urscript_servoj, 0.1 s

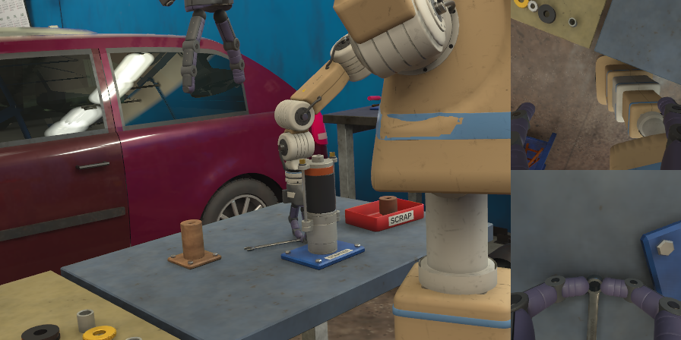R joints 84 29 -124 79 -52 1 9, 406 -296 -2, 0 0 -100, -68 73 1, 10, tips 0 -15 129, 0 12 130. L joints 159 28 -122 115 -71 54 -101, 301 240 426, 0 0 -100, 0 -100 0, 126, tips 0 75 146, 0 -74 147. Torso joints 562. Base. Camera -159 1047 470, 44 -88 -19, -90 -43 -7
servoj([1.4582, 0.5093, -2.1686, 1.3829, -0.9027, 0.0122, 0.1624]) # right
rq_move(235) # right
set_thumb([0.000, -0.015, 0.129]) # right
set_index([0.000, 0.012, 0.130]) # right
servoj([2.7701, 0.4972, -2.1358, 2.0114, -1.2402, 0.9461, -1.7703]) # left
rq_move(0) # left
set_thumb([0.000, 0.075, 0.146]) # left
set_index([0.000, -0.074, 0.147]) # left
set_torso([0.562])
set_base([0.000, 0.000, 0.0000])

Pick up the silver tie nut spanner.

servoj([1.4911, 0.5268, -2.1578, 1.4265, -0.9312, 0.0103, 0.1785]) # right
rq_move(255) # right
set_thumb([0.000, 0.003, 0.118]) # right
set_index([0.000, -0.015, 0.110]) # right
servoj([2.7706, 0.4978, -2.1354, 2.0122, -1.2402, 0.9462, -1.7698]) # left
set_base([0.000, 0.000, -0.0001])
